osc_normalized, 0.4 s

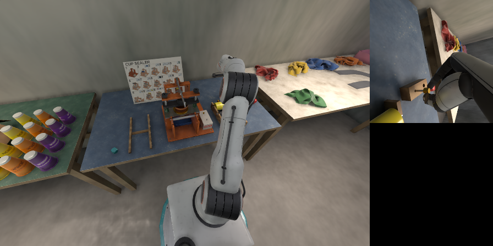R 643 -462 96, -40 -30 -86, 56 -83 3, 3, tips 21 48 176, 22 83 178, 9 63 95, -14 57 85, -30 58 76. Base. Head -15 50. Camera 16 135 658, 62 -17 -77, -26 -97 0

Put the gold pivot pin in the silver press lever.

[0.001, 0.067, 0.184, 0.094, -0.048, 0.043, 1.00, 0.000, 0.000, 0.000, 0.000, 0.000, 0.000, 0.000, 0.000, 0.000, -0.003, 0.008, -0.006, 0.000, 0.000, 0.000, 0.000, 0.000, 0.000, 0.000, 0.000]
